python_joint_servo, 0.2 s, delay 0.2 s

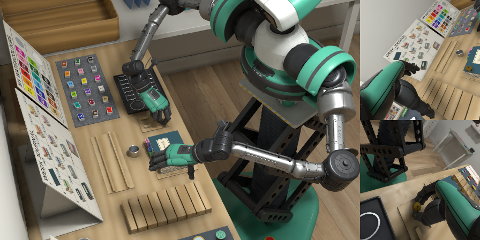R joints 30 78 -46 113 109 -67 -87, 334 -264 20, 1 0 -100, -27 96 -1, 21, tips 15 29 125, 24 66 126, 6 64 125, -10 40 66, -22 39 60. L joints 70 52 -58 106 84 -54 -9, 539 90 206, 12 -19 -98, -56 80 -22, 96, tips 15 12 123, 21 -106 124, 4 -106 125, -13 -107 122, -28 -104 102. Torso joints 243. Base. Camera 1242 1022 1553, -44 -56 -70, -79 61 1
right.servo_j([0.530, 1.367, -0.804, 1.966, 1.904, -1.175, -1.518])
right.gripper.move(0.021)
right.move_thumb(0.015, 0.029, 0.125)
right.move_index(0.024, 0.066, 0.126)
right.move_middle(0.006, 0.064, 0.125)
right.move_ring(-0.010, 0.040, 0.066)
right.move_little(-0.022, 0.039, 0.060)
left.servo_j([1.222, 0.903, -1.014, 1.842, 1.464, -0.948, -0.150])
left.gripper.move(0.096)
left.move_thumb(0.015, 0.012, 0.123)
left.move_index(0.021, -0.106, 0.124)
left.move_middle(0.004, -0.106, 0.125)
left.move_ring(-0.013, -0.107, 0.122)
left.move_little(-0.028, -0.104, 0.102)
torso.move(0.243)
base.move(0.000, 0.000, 0.000)

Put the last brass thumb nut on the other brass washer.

right.servo_j([0.535, 1.371, -0.798, 1.972, 1.909, -1.181, -1.511])
right.gripper.move(0.001)
right.move_thumb(0.016, 0.040, 0.122)
right.move_index(0.023, 0.059, 0.125)
right.move_middle(0.007, 0.060, 0.124)
right.move_ring(-0.010, 0.040, 0.064)
right.move_little(-0.021, 0.040, 0.058)
